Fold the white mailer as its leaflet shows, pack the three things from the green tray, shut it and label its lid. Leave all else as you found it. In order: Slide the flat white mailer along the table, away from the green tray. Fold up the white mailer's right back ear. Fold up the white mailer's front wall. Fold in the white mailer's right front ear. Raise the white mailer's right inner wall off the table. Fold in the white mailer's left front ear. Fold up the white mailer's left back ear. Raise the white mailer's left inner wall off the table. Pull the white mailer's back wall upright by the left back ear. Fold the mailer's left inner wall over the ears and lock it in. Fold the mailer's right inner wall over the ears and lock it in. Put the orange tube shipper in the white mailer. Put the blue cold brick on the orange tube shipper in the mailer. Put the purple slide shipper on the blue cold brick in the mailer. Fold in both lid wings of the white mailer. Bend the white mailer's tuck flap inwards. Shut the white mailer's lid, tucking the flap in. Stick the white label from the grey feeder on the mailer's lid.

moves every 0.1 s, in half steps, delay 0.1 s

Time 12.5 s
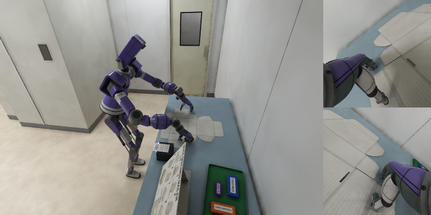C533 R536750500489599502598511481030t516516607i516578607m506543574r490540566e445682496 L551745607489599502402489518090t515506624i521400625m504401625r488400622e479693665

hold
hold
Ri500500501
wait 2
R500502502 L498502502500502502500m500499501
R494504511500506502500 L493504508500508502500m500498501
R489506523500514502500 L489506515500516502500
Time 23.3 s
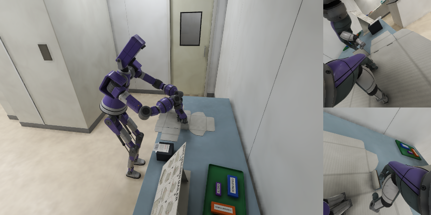C533 R533734546489599513565517425028t516516607i516575608m506543574r490540566e459688518 L529747581501600499499501600087t516503625i521405626m503397625r488400622e482693659

R500506510502466500500
R500508510502466500500i500503500 Lt499488501
R502510508500466500500 L495528505t499486501
R502514508500468502500
R502516510500468502500
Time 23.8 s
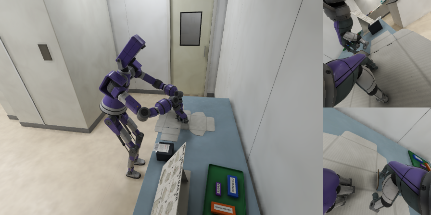C533 R533736549485599508585517451031t516516607i516580608m506543574r490540566e456688514 L529747582501600499499501600086t516502625i521405626m504397625r488400622e482693659

R502518508500466500500i500499500
R503520505500466500500i500499499 Lt500488502
R503520503502468500500e495494487 Li500504501
R503522503502468500500 Lt499489501
R504524501500468500500 Lt499487501i500505501
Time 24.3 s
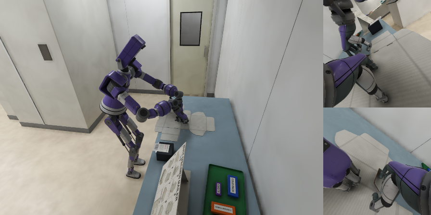C533 R533741550484599504596517478030t516516607i516579607m506543574r490540566e455688511 L529747582501600499499501600086t516502626i521405627m504397625r488400622e481693659

R502530502500466500500 Lt500483501i500507501m500506501
R504528501500466500500 L497528505
R503528497500468502500 Lt500484502
R503524495500470502500 Lt500486501i500506500
R499502486500478500500i500499500 Lt499488501i500505500m500504500
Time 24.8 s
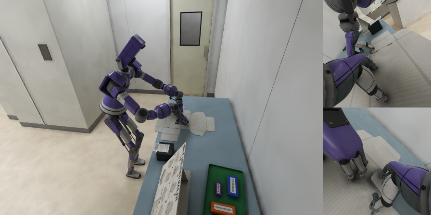C533 R533747550483598499598517505030t516516607i516579607m506543574r490540566e454688510 L529747581501600499499501600084t516501626i521406627m504398625r488400622e482693659

R490464473500488500500 Li500504500
R481428461 Lt499490501i500503501
R472412457 Lt499494501i500501501
R468420466500502500500 Lt499497500i500499500m500502501
R467450489502504498500i500501500e477478462 Lt499499500m500500501
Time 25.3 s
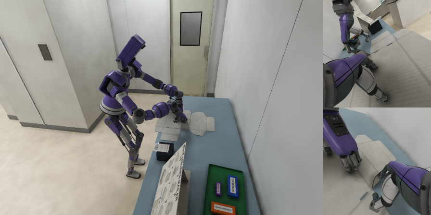C533 R527731541484599497598516512030t516516607i516578607m506543574r490540566e448682499 L529747581501600499499501600082t516500626i521406627m504400625r488400622e482693659

R458478515501510494500 Li500498499
R447492540499518488500 Lt499500500
R436498555500524480500 Lt499501500i500497500
R432500562500524473500 Lt499501500i500498500
R429502558500518473500 Lt499502500
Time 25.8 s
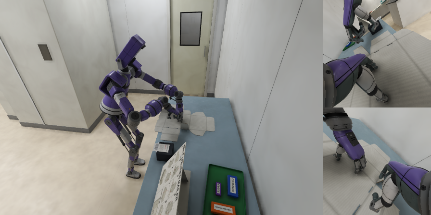C533 R513728551498600499600502497030t516516607i516579607m506543574r490540566e440686495 L529747581501600499499501600085t516502625i521403626m504401625r488400622e482693659

R433504549500510473500 Lm500498500
R433512541501504475500 Lt499501499
R432522537500498473500e451532500 L496528509t499498500i500501500m500499501
R449522528500496480500 Lt499497500i500502500
R475512516 Lt499499500i500501500m500499501
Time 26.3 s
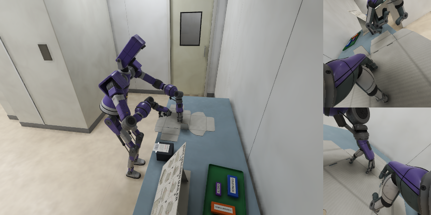C533 R496730562521598499597479493030t516516607i516579607m506543574r490540566e429695496 L529747581501600500499501600084t516501625i521404626m504400625r488400622e482693659

Lt499500500i500499500
Lt499501500
Lt499502500
Li500499500
hold
R504504499
Lt499500500i500501500
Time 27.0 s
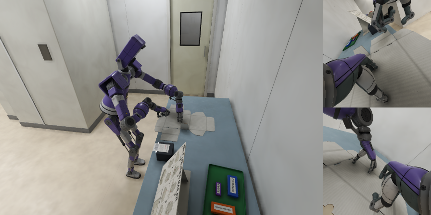C533 R496731563522598499597478494030t516516607i516579607m506543574r490540566e428695496 L529747581501600499499501600085t516501626i521402626m504401625r488400622e482693659

Lt499499500
Li500502500
Li500501500
R498504502500500498500 Lt499500500
R476520511499496488500 Lt499501500i500499500
R449536521499492478500
R434548525498488472500 Lt499502500i500499500
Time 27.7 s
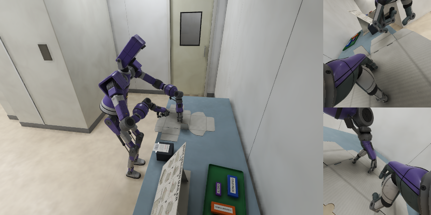C533 R493733564527596499596473495030t516516607i516579607m506543574r490540566e422698496 L529747581501600499499501600084t516501626i521403626m504401625r488400622e482693659

R434550525498484472500e429516495 Lt499501500
R458534515500488482500e458504495 Lt499498500i500501500m500500501
Lt500494500i500504501m501501501
Lt500490501i500506501m501502501
Lt500491501i500504501
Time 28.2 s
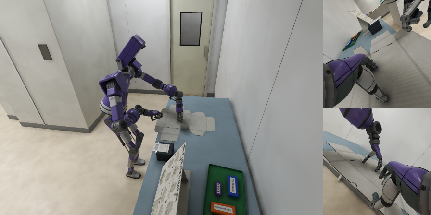C533 R482741568543590502590457503030t516516607i516579607m506543574r490540566e413700495 L529747581501600499499501600084t516501626i521404626m504400625r488400622e482693659

R502506500 Lt499495501i500502500m500501501
R502536500 Lt499497500i500501500
R502566502 Lt499498500i500500499m500500501
R510560500
R518532498 Lt499499500i500499500
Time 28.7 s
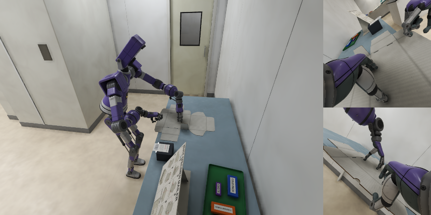C533 R482750568542591502591458503030t516516607i516579607m506543574r490540566e411702497 L529747581501600499499501600084t516502625i521405626m504400625r488400622e482693659

R527510494 Lt499500500i500498500
R531498493e522494497 Lt499501500
R525476494 Lt499502500i500499500
R520456496
R523442495 Li500499500m500498500
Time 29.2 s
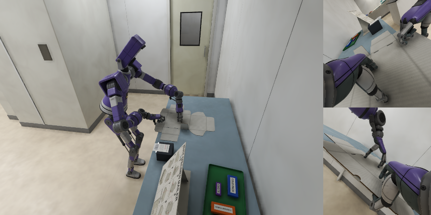C533 R488749567542591502591458503031t516515607i516579607m506543574r490540566e415701496 L529747581501600499499501600085t516502626i521402626m504401625r488400622e482693659

R537436492 Lt499501499m500499500
R557440488e541476489 Lt500499500i500502501
R570454485e548476494 Lt500498500i500502500m501500501
R578474483t499502499e545480498 Lt500499500m501500501
R584494482t499503499e540486506 L496530509t499500500i500501500
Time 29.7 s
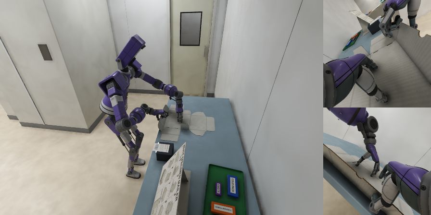C533 R499735564542591502591458503032t516514607i516579607m506543574r490540566e424696494 L529747581501600500499500600085t516502625i521403626m503400624r488400622e482693659

R578512483e535494509 Lt500501500i500499500m501499501
R560520485e524496507
R526504480499494506500e512482487 Lt499502500
R489478476497488515500e496458464
R454468467496482521500e480440445 L496530509
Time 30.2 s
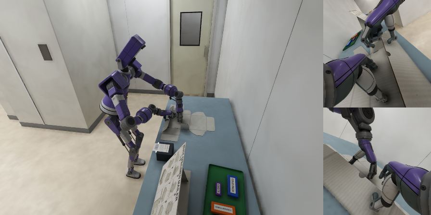C533 R511736560539592503592461506029t516517607i516579607m506543574r490540566e429691492 L529747581501600500499500600085t516502626i521402626m504400625r488400622e482693659

R436468459497478523500e466428436 L496528509t499500499i500501500m500499501
R424484453497478523500t499500500e450428437 Lt499497500i500502500m500500501
R418500452496480519500e439434446
R412516452497482515500 Lt499498500
R412522454497484513500t500499500 Lt499500500i500499500
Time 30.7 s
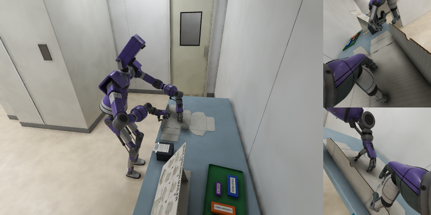C533 R492731550522597505595477523029t515517607i516579607m506543574r490540566e415674478 L529747581501600500499500600085t516502625i521404626m503400625r488400622e482693659

R442516468498490511500 Lm501500501
R479508488 Lt499501500i500499500m501499501
Li500499500
Lt499502500
R504506499500500500500
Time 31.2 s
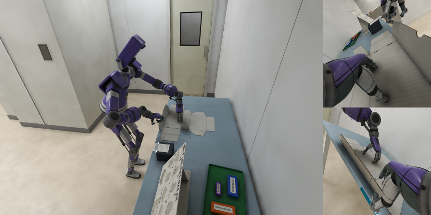C533 R482734544517598505594483529030t515516607i516579607m506543574r490540566e409670475 L529747581501600500499501600085t516502625i521402626m504400625r488400622e482693659

R513526495502500498500
R525546491501498496500 Lt499501499
R538540488501498496500 Lt499498500i500502500m500500501
R548516485501496496500 Lt499497500
R562498482502494498500 Lt499498500
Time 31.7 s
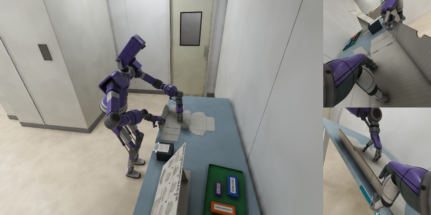C533 R486741543519598506593480530030t515516607i516579607m506543574r490540566e410673477 L529747581501600499499501600085t516502625i521403626m504400625r488400622e482693659

R572492482500492500500 Lt499500500i500499500
R576492492498490502500e559488508 Lm501500501
R575494504497490505500 Lt499501500
R556494523497492507500 Lt500502500i500499500m501499501
R538492541496492509500
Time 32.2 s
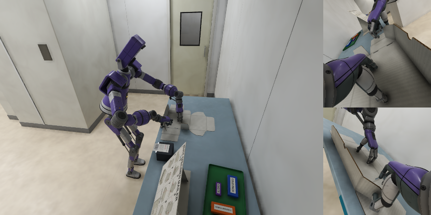C533 R503739540518598507591481537030t516516607i516579607m506543574r490540566e422671478 L529747581501600499499501600085t516502625i521403626m503400625r488400622e482693659

R517490551496490509500
R505490558496490509500t501499500
R493500563496488511500 Lt499499500i500501500m500499501
R485510565494488511500 Lt499498500i500502500m500500501
R476522560492488512500
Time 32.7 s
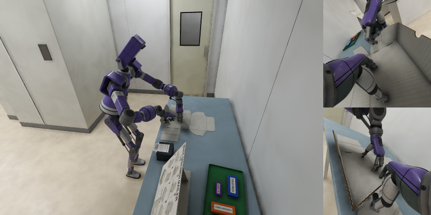C533 R506738555508600504588491547031t515515607i516579607m506543574r490540566e437673485 L529747581501600499499501600085t516502626i521403626m504401625r488400622e482693659

R470530551494490511500t501500500e528514525 Lt499499500
R468538542496492509500 Lt499500500i500499500m501500501
R473532528497494505500 Lt499501500m501499501
R485494507499504504500
R506444489500516502500 Lt499502500i500499500
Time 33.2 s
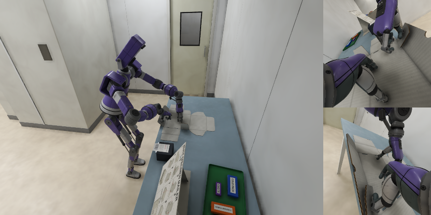C533 R498745565500600500585500553031t515515607i516579607m506543574r490540566e441676489 L529747581501600499499501600085t516502626i521403626m504401625r488400622e482693659

R518414469500530500500 Lt499502499
R516414460500536500500e495462479 Lt499500499i500501500
R511436459500536500500 Lt499496500i500503501m500501501
R506466460498534500500
R502484461498532502500 Lt499498501i500501500m500500501
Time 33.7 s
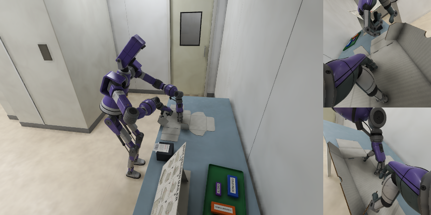C533 R501726557500600500596500528031t516515607i516579607m506543574r490540566e439669485 L529747581501600499499501600085t516502625i521403626m503400625r488400622e482693659

R500488461500532502500 Lt499499500i500500499
R498488462500532502500 Lt499500500i500499500
R497490458499532504500 Lt499501500m501499501
R497490458499534504500 Li500499500
R497492456499534504500 Lt499502499
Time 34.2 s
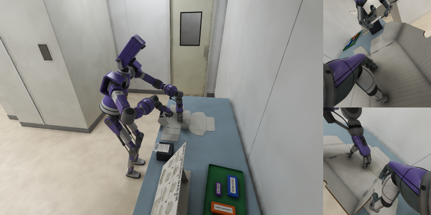C533 R500723548499600500600501502031t516515607i516579607m506543574r490540566e436669483 L529747581501600499499501600085t516502625i521403626m503400625r488400622e482693659

R497492458501532504500 Lt499498500i500501500m500500501
R497494458501532504500 Lt499496500i500502500
R497496456501534504500 Lt499498500i500501500
R497498458499532504500e492488493 Lt499499500
R497498460499532506500 Lt499500500i500499500
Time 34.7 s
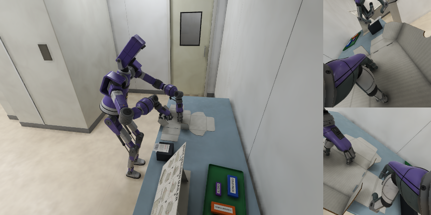C533 R498721535495600502595505470031t516515607i516579607m506543574r490540566e432667480 L529747581501600499499501600085t516502625i521404626m503400625r488400622e482693659

R497498460501532504500 Lt499501500m501500501
R500500461501530504500 Li500499500
R500502463501530504500 Lt499501500i500499500m501499501
R503504467503530503500 Lt499502500
R503510467503530503500
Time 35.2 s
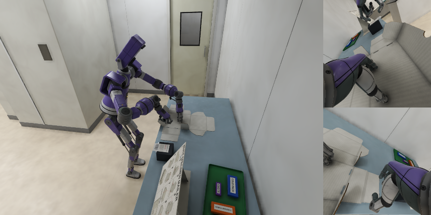C533 R497720525493600505583509444031t516515607i516579607m506543574r490540566e430666479 L529747581501600499499501600086t516502625i521402626m504400625r488400622e482693659

R505520466503530503500 Li500499500
R507528466503532503500 Lt499501500
R512534469503532503500 Lt499498500i500502500m500500501
R512542469503532503500 Lt499495500i500504500
R514548468503532503500 Lt499493501i500504501m500501501
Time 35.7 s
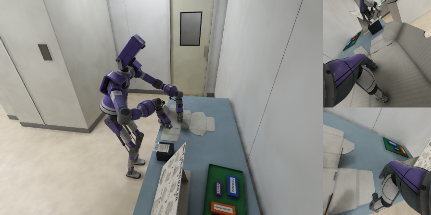C533 R498725518492599510566512426031t516515607i516579607m506543574r490540566e430668480 L529747581501600499499501600086t516502626i521402626m504401625r488400622e482693659

R514550468503532503500e510516510 Lt500495501
R516554470505532503500e513516512 Lt500497500i499500500m501501500
R514554472505532503500e513518512 Lt499499500i500499500
R511534483502520502500 Lt499497501i500500499m501501501
R505514493 Lt499498500
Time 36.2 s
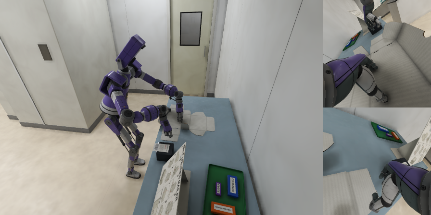C533 R501738510493598516541518411031t516515607i516579607m506543574r490540566e433673483 L529747581501600499499501600084t516502625i521404626m503400625r488400622e482693659

Lt499500500i500499500m500500501
hold
R502506500 Lt499501500i500498500
R503530495 Lm500499501
R504554491 Lt499500500i500499500m500500501
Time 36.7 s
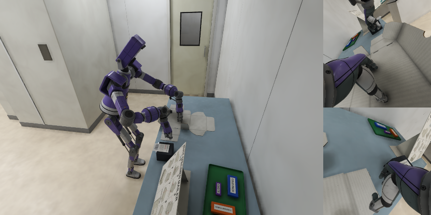C533 R501740509493598516538517409031t516515607i516579607m506543574r490540566e433673483 L529747581501600499499501600085t516502626i521404626m504400625r488400622e482693659

R503552495t499500500 Lt500498500i500501500
R502536500 Lt500497500i500502500
R503520503 Lt500496500i500502500m500501501
R503516503 Lt500497500i500501500m500500501
Lt500499500i500499500
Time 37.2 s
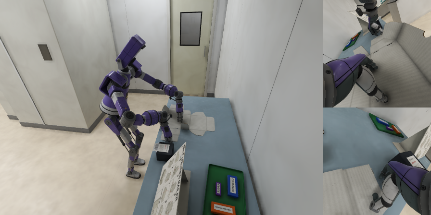C533 R502750508493598516538517409031t516515607i516579607m506543574r490540566e433678486 L529747581501600499499501600085t516502625i521404626m504400625r488400622e482693659

Ri500500501 Lt499500500
R503504505 Lt499501500i500499500
R504504509 Lm501500501
R505504515 Lt500501500i500499500
R504506520 Lt500502500m500499501
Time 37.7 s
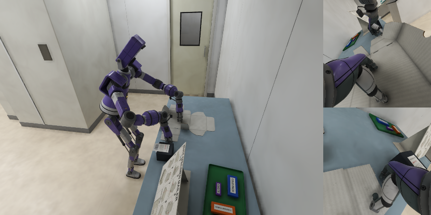C533 R502751509494599516538517409030t516515607i516578607m506543574r490540566e434678486 L529747581501600499499501600086t516502625i521403626m504400625r488400622e482693659

R504506518i499501502
R503504512
hold
R503502505502500502500i500500502 Lt500501500
R503492505 Lt500499500
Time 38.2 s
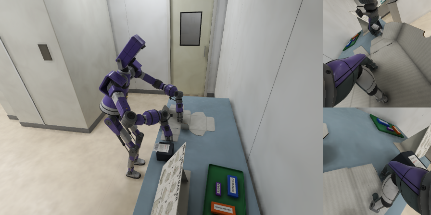C533 R502750511494599515538516409031t516515607i516579608m506543574r490540566e435679487 L529747581501600499499501600086t515502625i521402626m503401625r488400622e482693659

R504476507 Li500501500
R505460511i500498500 Lt500498500m501500501
R506452519e511480495
R511450530i501495498e519480502 Lt499499500m500499501
R513450542i501493498 Lt499500500
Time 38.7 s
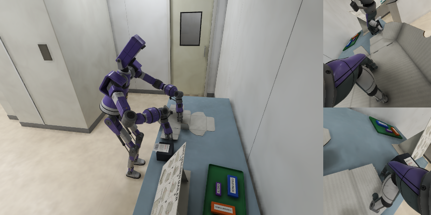C533 R503742514493599516537517409033t516515607i515584610m506543574r490540566e437675486 L529747581501600499499501600086t516503625i521403626m504401625r488400622e482693659

R516456556i501492497 Lt499500500i500499500
R515466560i501492498 Lt500501500
R510484537i501491498 L495530507
R500504500i501492500
R491524461
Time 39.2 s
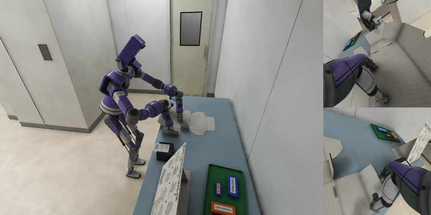C533 R505732523494599515538517409030t516515607i516577606m506543574r490540566e441674489 L529747581501600499499501600087t515503625i521402626m503401625r488400622e481693659

R487540441
R488556445i500499501 L496528509
R493564457i499504501 Lt500501500
R497562476i499505501e490512500
R500552490
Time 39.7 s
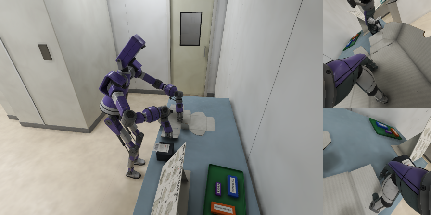C533 R502745511493598516538518409029t516515607i516576607m506543574r490540566e434677486 L529747581501600499499501600086t515503625i521402626m503401625r488400622e481693659

R503532503 Lt500499500
R505514513 Lt500498500i500501500
R505500515 Lm501499501
R505492515t501500500
R505480513 Lt500499500
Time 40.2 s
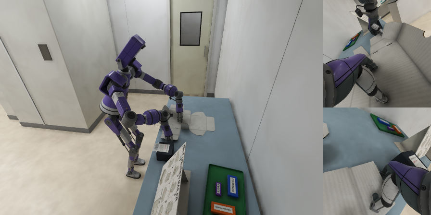C533 R503750513493598516538518409030t515515607i516578608m506543574r490540566e436678487 L529747581501600499499501600086t515503625i521403626m503401625r488400622e482693659

R505470513 Lt499500500
R505460515 Li500499500
R509454521 Lt500501500m500499501
R508450529
R510446535500496500500e521482504
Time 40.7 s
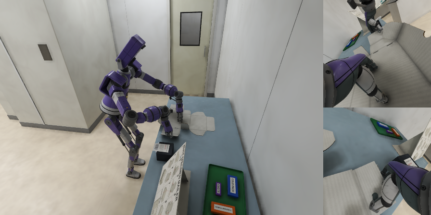C533 R503741516493598516538517409031t516515607i516579608m506543574r490540566e437677487 L529747581501600499499501600086t515503625i521402626m504401625r488400622e482693659

R509446539500482500500
R505452542500468500500
R503458544500464502500
R506460548500464502500
R509466549500466500500
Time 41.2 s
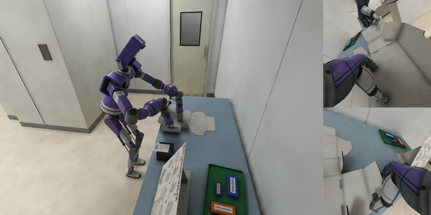C533 R504727527490598514556517419031t516515607i516579608m506543574r490540566e442672488 L529747581501600499499501600087t515503625i521402626m503401625r488400622e481693659

R509470551500466500500i500498499 Lt500501500
R507478552500466500500
R510482555500466502500e523490513
R510490555500464502500i500498500e526492515
R512496555500464500500e524496517 Lt499500500
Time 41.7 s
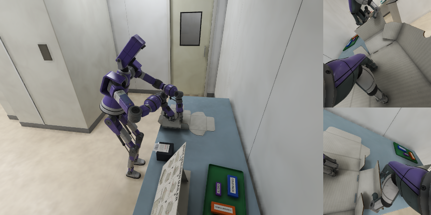C533 R506720539487599511576517438031t516515607i516579607m506543574r490540566e446670490 L529747581501600499499501600086t515503625i521402626m503401625r488400622e481693659

R511508561500468500500e525506523 Lt500499500i500501500
R515510568500470500500t496501499
R513510559502476502500t494501499
R511496543502484502500t493502499
R505464521t489502498 Lt500501500i500499500
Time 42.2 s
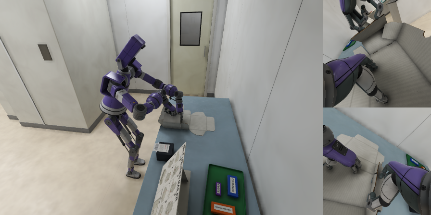C533 R509720554485599506590516459032t524514608i516579606m506543574r490540566e454670497 L529747581501600499499501600086t515503625i521403626m503401625r488400622e481693659

R502438508t487503498i500498502
R502450502502492502500
R504478501500490500500
R504498499500494500500t502499500i500501499
Rt504498500 Lt500499500i500501500
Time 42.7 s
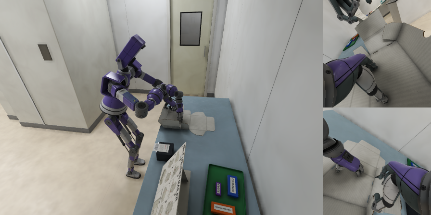C533 R509710557485599506592516464028t511517606i516577608m506543574r490540566e456667498 L529747581501600499499501600087t515503625i521402626m503401625r488400622e482693659

Rt504499501
hold
hold
R505504503500490498500 Lt500501500
R508508507499480496500 Li500499500
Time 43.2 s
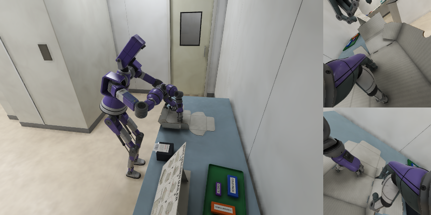C533 R509710557485599506592516465030t516516607i516578607m506543574r490540566e456667497 L529747581501600499499501600086t515503625i521402626m503401625r488400622e481693659

R508510510499470494500e494494491
R509510512498466492500
R509512514498464492500
R509514514500462492500 Lt499500500i500501500
R509516512500462492500 Lt500499500
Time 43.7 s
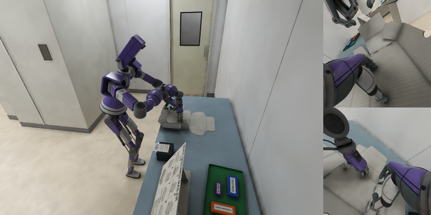C533 R511712560490599501599510493030t516516607i516578607m506543574r490540566e454667495 L529747581501600499499501600087t515503625i521401626m503401625r488400622e482693659

R507516513500462492500
R505516513501466494500
R505516511501470496500 Lt499500500
R504518509501470496500 Lt500501500
R504518509501470496500
